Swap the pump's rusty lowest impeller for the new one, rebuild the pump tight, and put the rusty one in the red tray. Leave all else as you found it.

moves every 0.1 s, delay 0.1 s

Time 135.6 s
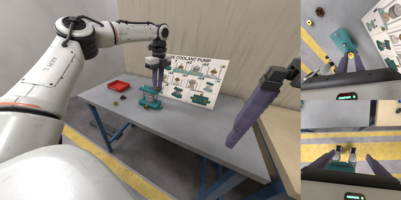C535 R551545266500600500578500437128e602499215 L510570377500600500592500540023e451507331

L500500500500555500500
L500500500500555500500
L500500500500554500500
L500500500500554500500e497508503
L500500500500555500500
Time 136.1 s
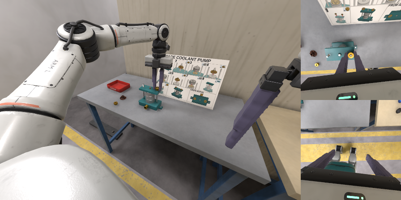C535 R551545266500600500578500437128e602499215 L510571377500600500587500450023e450509332

L500500500500555500500
L500500500500555500500
L500500500500555500500
L500500500500555500500e499499499
L500500500500555500500
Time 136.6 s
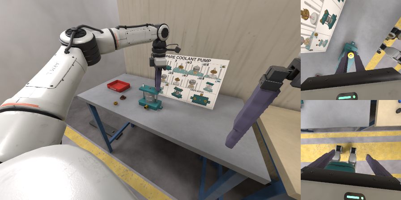C535 R551545266500600500578500437128e602499215 L510571377500600500491500400023e450511333

L500500500500555500500
L500500500500555500500e500499500
L500500500500555500500
L500500500500555500500
L500500500500555500500
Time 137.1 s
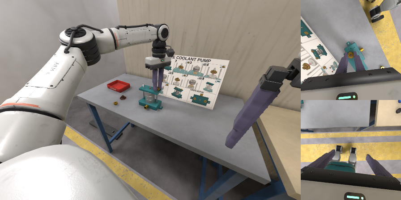C535 R551545266500600500578500437128e602499215 L510571377500600500414500448023e449512333

L500500500500555500500e500497499
L500500500500555500500
L500500500500555500500
L500500500500551500514
L500500500500534500511
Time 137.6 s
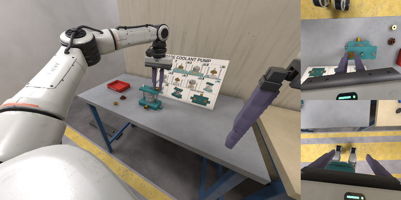C535 R551545266500600500578500437128e602499215 L510571377500600500412500547023e449512333

hold
L500500500500483500500
L500500500500458500500
L500500500500447500500
L500500500500445500500
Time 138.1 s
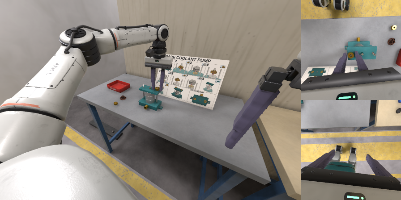C535 R551545266500600500578500437128e602499215 L510571377500600500402500518034e449511333

L500500500500445500500
L500500500500445500500
L500500500500445500500
L500500500500445500500
L500500500500445500500
